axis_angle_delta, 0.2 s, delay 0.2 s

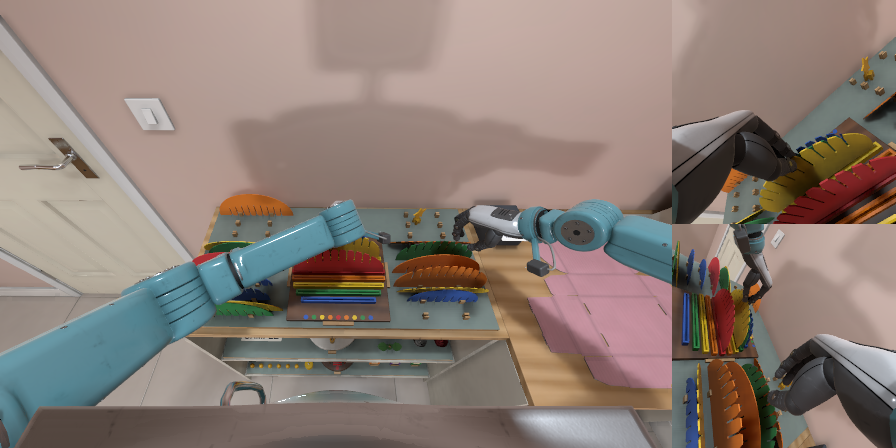R 449 -297 216, 11 9 -99, 77 63 14, 20, tips 15 30 124, 21 65 126, 4 64 125. L 508 -14 166, 6 4 -100, -100 -4 -6, 0, tips 15 -41 124, 21 -53 126, 4 -54 125. Base. Head 0 52. Camera 100 0 726, 61 0 -79, 0 -100 0

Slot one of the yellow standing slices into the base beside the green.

right thumb: 0.0 0.0 0.0; index: 0.0 0.0 0.0; middle: 0.0 0.0 0.0
left position: 0.0 -0.1 -0.8; rotation: 0.74 -0.67 -0.04 0.7; thumb: 0.1 -1.1 -0.4; index: -0.1 0.8 -0.3; middle: 0.0 0.2 -0.1
head: -0.1 -0.1
